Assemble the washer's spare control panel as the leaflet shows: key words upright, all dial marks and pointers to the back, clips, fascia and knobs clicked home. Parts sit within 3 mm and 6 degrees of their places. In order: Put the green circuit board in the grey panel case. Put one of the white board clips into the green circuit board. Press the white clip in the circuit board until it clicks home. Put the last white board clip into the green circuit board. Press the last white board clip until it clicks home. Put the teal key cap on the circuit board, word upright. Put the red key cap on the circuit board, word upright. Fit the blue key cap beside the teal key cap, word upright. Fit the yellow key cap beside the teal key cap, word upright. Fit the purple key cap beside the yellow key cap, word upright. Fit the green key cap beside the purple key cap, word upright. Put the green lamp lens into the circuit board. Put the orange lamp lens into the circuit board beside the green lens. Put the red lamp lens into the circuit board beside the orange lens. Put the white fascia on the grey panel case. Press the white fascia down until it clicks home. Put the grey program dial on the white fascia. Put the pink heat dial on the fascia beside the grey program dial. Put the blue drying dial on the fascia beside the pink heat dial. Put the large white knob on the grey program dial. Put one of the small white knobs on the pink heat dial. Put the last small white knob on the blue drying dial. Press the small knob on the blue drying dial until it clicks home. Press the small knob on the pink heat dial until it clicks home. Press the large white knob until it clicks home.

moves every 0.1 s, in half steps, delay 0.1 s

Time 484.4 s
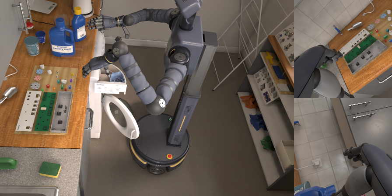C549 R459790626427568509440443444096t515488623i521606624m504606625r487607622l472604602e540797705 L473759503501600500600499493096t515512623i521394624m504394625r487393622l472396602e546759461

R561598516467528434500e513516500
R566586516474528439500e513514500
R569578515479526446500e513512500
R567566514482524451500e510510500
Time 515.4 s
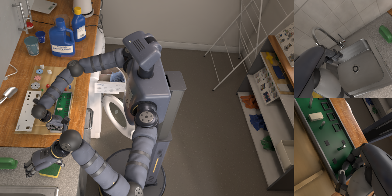C549 R414853479482598487582522552004t518533606i519559608m506545564r490542558l478541553e438785536 L439759375500600500598499517096t515512623i521394624m504394625r487393622l472396602e520759352

Rt500497500i500504500m500500501r500500501l500500501
Ri499503500m500499504r500500503l500498502
Rt500498499i499503500r500500502
Rt500499500r500500502l500500502
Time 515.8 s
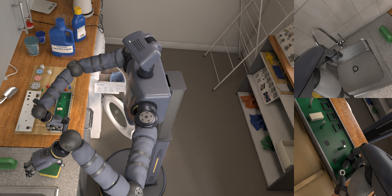C549 R414854479482598487582522552008t518531606i518562607m506544567r490542559l478540554e438785536 L439759375500600500598499517096t515512623i521394624m504394625r487393622l472396602e520759352

R501496498m500500501r500499501l500500501
R503488500i499502501r500499501
R502470501500504500500
R499458502498512499500m500500502r500500502l501500502
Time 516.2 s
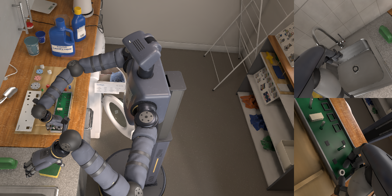C549 R414852479482598488582522552009t518530607i518564608m506544568r490541561l478540555e438784537 L439759375500600500598499517096t515512623i521394624m504394625r487393622l472396602e520759352

R499464502494532495500i500499500m500500504e493486520
R499478502492552491500m500500504r500500504
R499490502490560490500m500500503r500500502l500500502
R499498502490562490500t500504500i501496500m500500503r500499503l500499503
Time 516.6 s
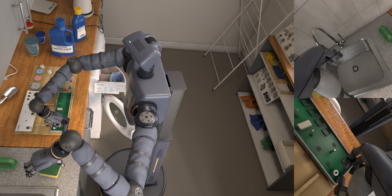C549 R414845479483598488596519520009t518530607i518564608m506543573r490541564l479540557e437784542 L439759375500600500598499517096t515512623i521394624m504394625r487393622l472396602e520759352

R499500502490564490500t500505500i501495500m500500502
R499498502490564490500i501495500
R499498502490562490500i500495500e511518551
R499500502490562490500
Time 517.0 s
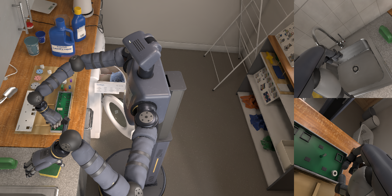C549 R413845479485598489597512478002t518534607i519559608m506543574r490540566l479539560e439788552 L439759375500600500598499517096t515512623i521394624m504394625r487393622l472396602e520759352

R499500502490564490500t500502500
R500502503490564490500t500502500
R499500502490564493500t500503500e519514557
R499500502492564491500t500501498i500497498m500500499r500501499l500500499
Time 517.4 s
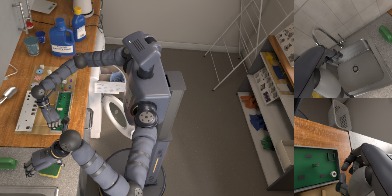C549 R413845479487599489576503435000t518536607i518557608m507543574r490540566l479539560e443792564 L439759375500600500598499517096t515512623i521394624m504394625r487393622l472396602e520759352

R502500501492562491500t500501500i500500499m499500500r500501500
R500500500492562491500
R499500502492564491500i500501501m500500501
R499500502492564491500l500500501
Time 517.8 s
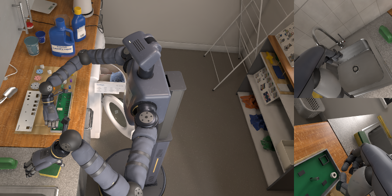C549 R413845480489599490531494405000t518537607i519556607m506543574r491541566l478539559e448795574 L439759375500600500598499517096t515512623i521394624m504394625r487393622l472396602e520759352

R499498502495564491500
R502500501495564491500
R500500500493564492500
R500502500495564491500
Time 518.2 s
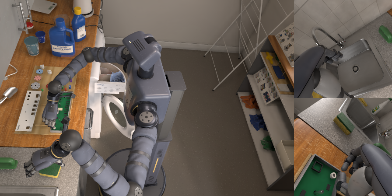C549 R413845480490599490489489401000t518537607i519556608m506543575r490541566l478539560e452797581 L439759375500600500598499517096t515512623i521394624m504394625r487393622l472396602e520759352

R500506500495564491500
R499514502495562491500
R499524502496544495500
R500532500498524499500
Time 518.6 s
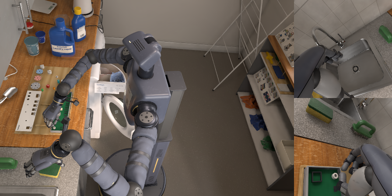C549 R413847480493599490446488417000t518537607i519556608m506543575r490541566l478539560e457804581 L439759375500600500598499517096t515512623i521394624m504394625r487393622l472396602e520759352

R500530500500510500500
R500524500
R500522500
R500520500e501500498
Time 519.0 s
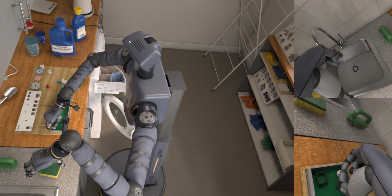C549 R413853480492599490440487421000t517538606i519556608m506543575r490541566l478539560e459807580 L439759375500600500598499517096t515512623i521394624m504394625r487393622l472396602e520759352

R502528501501500498500
R499532502t500498501
R499532502t501501500i500498499m500500498r500500499l501500499
R500528503t501505499i500494498m500500497r500500497l501500497
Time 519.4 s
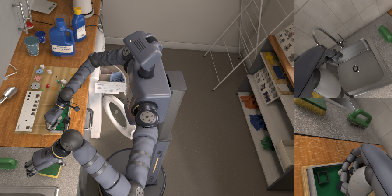C549 R413854480491599489440486421000t517538604i519556606m506543575r490541566l478539560e459807579 L440758376500600500598500517096t515512623i521394624m504394625r487393622l472396602e520759352

R500512503t502509497i502491496m500500497
R500494500t502511497i502490496m500500498
R498478499t501505499i500496499
R500468497t500497501i498504501m500500502r499500502l500500501
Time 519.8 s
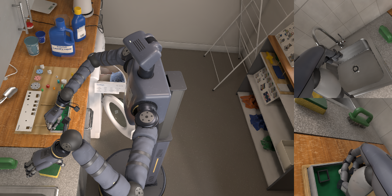C549 R413853480493599490440488421000t517541604i520552605m506543571r491541563l479539557e458806580 L439759375501600500598499517096t515512623i521394624m504394625r487393622l472396602e520759352

R502476501t501492503i499509503l500500502
Rt500491503i498509503
Rt500494502m500500501r500500502
Rl500500501
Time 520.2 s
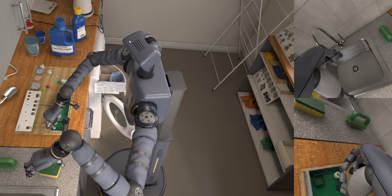C549 R413849480492599490440488421003t518534606i518560608m506543573r490541565l479539559e458805580 L439758375500600500598500517096t515512623i521394624m504394625r487393622l472396602e520759352

Ri500501500r500500501
hold
R500490503
R500472507
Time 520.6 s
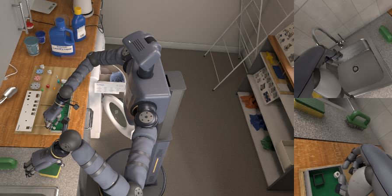C549 R413849480493599490440488421005t517533607i518561608m507543574r490540566l478539560e457805580 L439759375500600500598499517096t515512623i521394624m504394625r487393622l472396602e520759352

R496466528503498500500
R491474554506494499500
R487484576507492498500
R484490586508492496500
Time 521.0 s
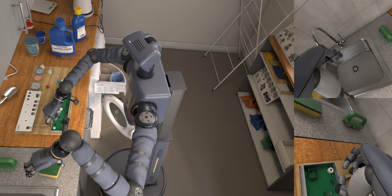C549 R411843488493600493442490419005t517533607i518562608m507543574r490540566l478539560e458798588 L439759375500600500598499517096t515512623i521394624m504394625r487393622l472396602e520759352

R484496593508492496500
R481498597508490496500
R481498599509490495500t500497500i499503500
R481500599509490495500
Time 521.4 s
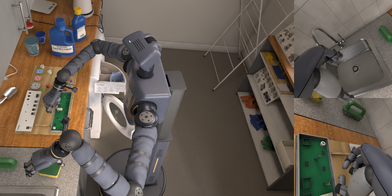C549 R408842509496600499448497415005t517532607i518562608m507543574r490540566l478539560e463789600 L439759375500600500598499517096t515512623i521394624m504394625r487393622l472396602e520759352

R480500601508490496500
R482500602508490496500i500501500
R483500601509490495500
R481500599509490495500e519472525
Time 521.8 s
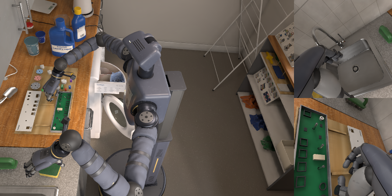C549 R403842534499600506455505411009t517530606i518565608m507543574r490540566l478539560e469783608 L439759375500600500598500517096t515512623i521394624m504394625r487393622l472396602e520759352

R480500601509490495500e517474521
R482500602509490495500
R483502601509490495500
R483502598508490496500
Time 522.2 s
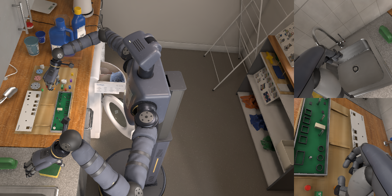C549 R399842557503599512462512408009t517530607i518565608m507543574r490540566l478539560e473779612 L439759375500600500598499517096t515512623i521394624m504394625r487393622l472396602e520759352

R483504591506490495500
R484506586506492495500
R486510577508494496500
R487516569508494496500
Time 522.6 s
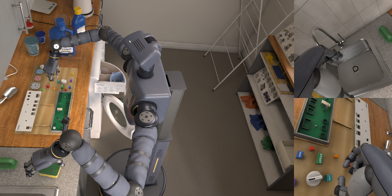C549 R396843574505599516468517407009t517530607i518565608m507543574r490540566l478539560e473778612 L439759375500600500598500517096t515512623i521394624m504394625r487393622l472396602e520759352

R491524551505494496500
R494530531
R497526513
R500514503
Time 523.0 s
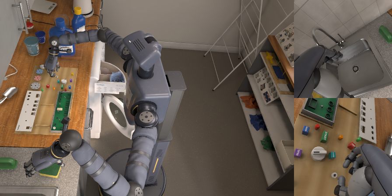C549 R395849584506598519471520406009t517530607i518565608m507543574r490540566l478539560e471780610 L439759375500600500598499517096t515512623i521394624m504394625r487393622l472396602e520759352

hold
hold
hold
R499512502
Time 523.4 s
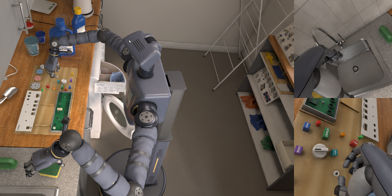C549 R395849584506598520471520406009t517530607i518565608m507543574r490540566l478539560e471781610 L439759375500600500598499517096t515512623i521394624m504394625r487393622l472396602e520759352

R499526502
R500532500501500498500
R499530502e490504493
R500524500e495502496
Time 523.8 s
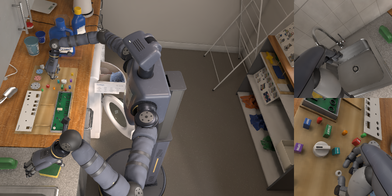C549 R395855584507598520471521407009t517530607i518565608m507543574r490540566l478539560e470783608 L439759375500600500598499517096t515512623i521394624m504394625r487393622l472396602e520759352

R500514500
R501508498
hold
hold
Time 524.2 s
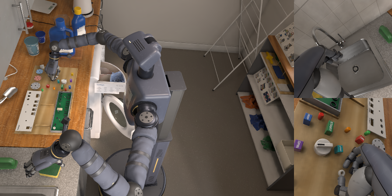C549 R394857584506598520471521407009t517530607i518564607m507543574r490540566l478539560e469783608 L439759375500600500598500517096t515512623i521394624m504394625r487393622l472396602e520759352

Rt500504500i500497501
Rt500505500i500496501
hold
Rt500503500i500496500
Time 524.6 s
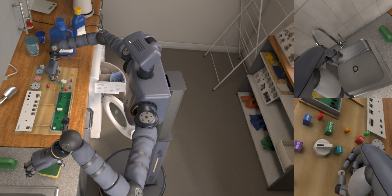C549 R394857583506598520471521406003t517534607i518561608m507543574r490540566l478539560e469783608 L439759375500600500598499517096t515512623i521394624m504394625r487393622l472396602e520759352

Rt500499499i500498499r500500499l500500499
Rt501501498i501497498m500500497r500500497l501500497
hold
Rt500502499i500497499m500500497r500500497l501501497
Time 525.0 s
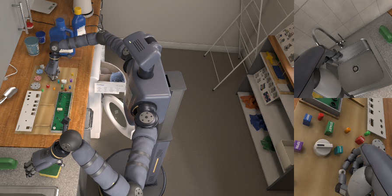C549 R394857583506598520471521406002t518535605i519559606m507543571r490540564l479539557e469783608 L439759375500600500598499517096t515512623i521394624m504394625r487393622l472396602e520759352

Rm500500497r500500497l501501497
Rm500500497
Rt500502499i500497499m500500497r500500497l500500498
R500500503m500500497r500500497l500500498
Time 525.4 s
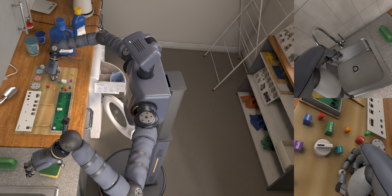C549 R394857583506598520471521406002t518535605i518559607m507543568r490540561l479540555e469783608 L439759375500600500598500517096t515512623i521394624m504394625r487393622l472396602e520759352

R500496503m500500497l500501498
R500494503t500503499m500501498r500501498
R500492500i500497499m500501498l500501499
R500494500r500501499
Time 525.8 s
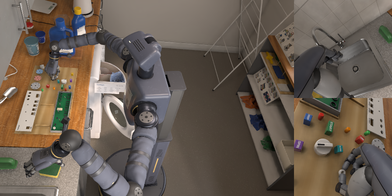C549 R394856584506598520471521407002t518535606i518559607m507544565r490541558l479541552e470783608 L439759375500600500598499517096t515512623i521394624m504394625r487393622l472396602e520759352

Rr500501499
hold
hold
R500478500
R504456495500498500500
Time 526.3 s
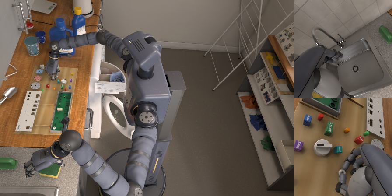C549 R395856584507598520472521407002t518535606i518559607m507544564r490542557l478541552e470782609 L439759375500600500598499517096t515512623i521394624m504394625r487393622l472396602e520759352

R514452475500494500500
R525460451500490500500
R534472430500484500500
R538484418500482500500
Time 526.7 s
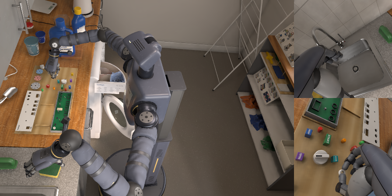C549 R398846577505598521477521405002t518535605i518558607m507544564r490542557l478541552e472779611 L439759375500600500598499517096t515512623i521394624m504394625r487393622l472396602e520759352

R542494409500480500500
R546498404498480499500
R545502406498480499500e486504489
R542506413500480500500i501496498
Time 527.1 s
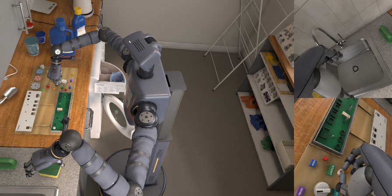C549 R409845554501598521493521403002t518535605i518558607m507544564r490542557l478541552e471780610 L439759375500600500598499517096t515512623i521394624m504394625r487393622l472396602e520759352

R537510422500482500500
R534518433500486500500
R523526454500490500500
R511530476
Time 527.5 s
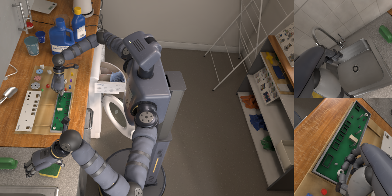C549 R415848541499598522503522402002t518535606i519558607m507544564r490542557l478541552e468783607 L439759375500600500598499517096t515512623i521394624m504394625r487393622l472396602e520759352

R505520491498498499500
hold
hold
hold
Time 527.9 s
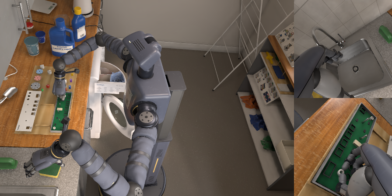C549 R416851539499598521505521402002t518535606i519558607m507544564r490542557l478541552e467785606 L439759375500600500598499517096t515512623i521394624m504394625r487393622l472396602e520759352

R496504502489502484500
R493506502480504470500
R494508501484502472500
R497508500489502484500
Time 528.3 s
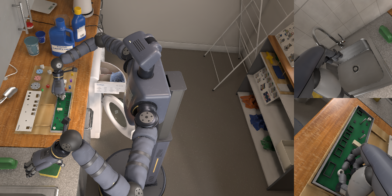C549 R416852539513598512506512401002t517535606i519558607m507544564r490542557l478541552e465787603 L439759375500600500598500517096t515512623i521394624m504394625r487393622l472396602e520759352

R500506500495500494500
R500506500500500497500
hold
hold
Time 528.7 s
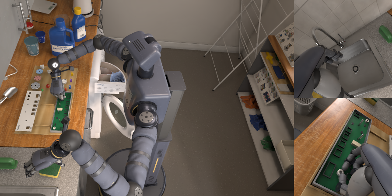C549 R416853538518598509506508401002t518534606i519557606m507544564r490542557l478541552e465788602 L439759375500600500598500517096t515512623i521394624m504394625r487393622l472396602e520759352

hold
Rt500502499i500499500
Rt499500500i500500501
Rt500498500i500502500
